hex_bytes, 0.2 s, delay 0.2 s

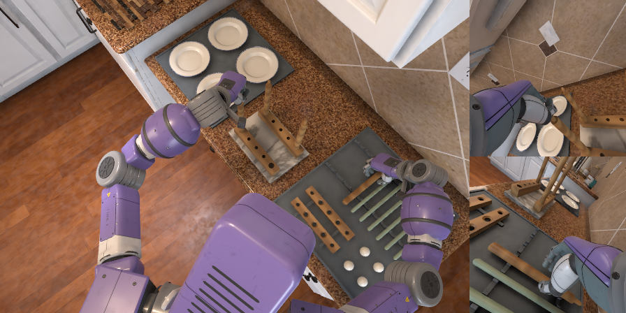R 420 1060 292, 8 99 -10, -61 13 79, 27, tips 15 26 124, 24 68 125, 7 67 125, -10 40 66. L -28 815 466, 7 98 18, -37 19 -91, 0, tips 35 -65 102, 21 -42 63, 5 -40 64, -10 -38 59. Base. Camera 1118, -5 94 33, 100 5 0

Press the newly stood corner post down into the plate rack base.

80680382F800800800B9A80080080080080080080080080080080080080A81D8CD800800800FFF800800800800800800800800800800800800800800800
